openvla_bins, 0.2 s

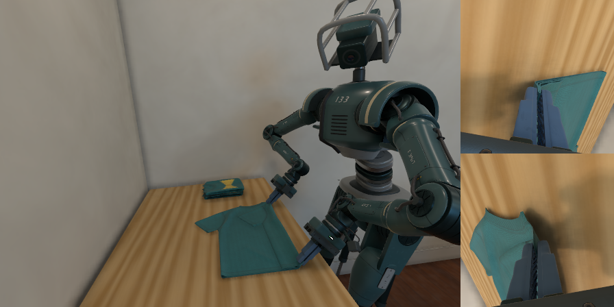R 179 220 1097, -65 76 10, 76 62 20, 4. L 213 313 715, -66 75 8, -74 -63 -22, 4. Base. Camera 510, -7 -97 -23

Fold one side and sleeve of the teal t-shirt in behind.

129 129 128 128 128 128 2 130 129 128 128 130 129 1 128 128 128
